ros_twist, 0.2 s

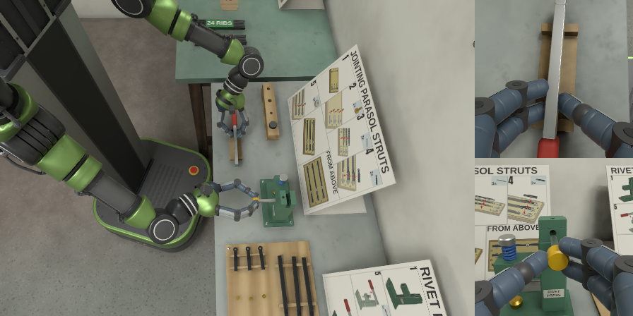R 465 -132 158, 96 28 0, 28 -96 8, 8, tips 0 -12 144, 12 13 146, -12 13 146. L 347 111 27, 29 -47 -83, -93 -33 -13, 5, tips 0 10 144, 12 -12 146, -12 -11 146. Base. Camera 469 -383 927, -9 41 -91, 96 29 4

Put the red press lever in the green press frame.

right_twist: {linear: {x: 0.000, y: 0.000, z: 0.000}, angular: {x: 0.00, y: 0.00, z: 0.00}}
right_gripper: {position: 0.000}
right_thumb: {thumb_x: 0.000, thumb_y: 0.000, thumb_z: 0.000}
right_index: {index_x: 0.000, index_y: 0.000, index_z: 0.000}
right_middle: {middle_x: 0.000, middle_y: 0.000, middle_z: 0.000}
left_twist: {linear: {x: 0.000, y: 0.000, z: 0.000}, angular: {x: 0.00, y: 0.00, z: 0.00}}
left_gripper: {position: 0.000}
left_thumb: {thumb_x: 0.000, thumb_y: -0.006, thumb_z: -0.003}
left_index: {index_x: 0.000, index_y: 0.009, index_z: -0.002}
left_middle: {middle_x: 0.000, middle_y: 0.005, middle_z: -0.004}
cmd_vel: {linear: {x: 0.000, y: 0.000}, angular: {z: 0.00}}
